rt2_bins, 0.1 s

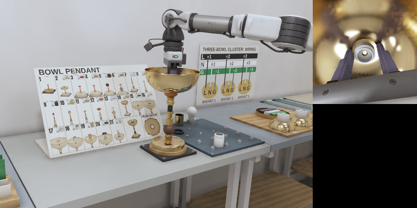R 604 525 233, -1 -1 -100, 88 -48 0, 44. Base. Camera -248 1183 425, 80 -56 -23, -57 -82 4

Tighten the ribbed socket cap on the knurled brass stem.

0 128 128 128 128 128 135 245 128 128 128
